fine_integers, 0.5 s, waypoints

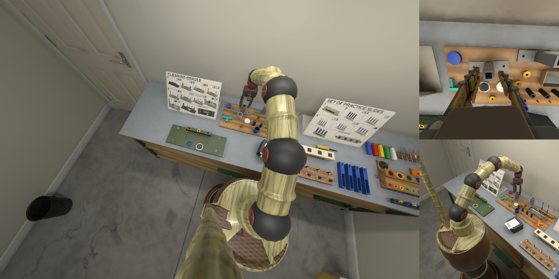R 764 156 109, -1 0 -100, 12 -99 0, 49. Base. Camera 37 212 1015, 37 12 -92, 31 -95 0
76360,15596,10851,-31342,-1897,102,4856,0,0,0

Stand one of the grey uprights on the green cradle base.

76307,15563,8837,-31335,-1891,27,2056,4,-10,1
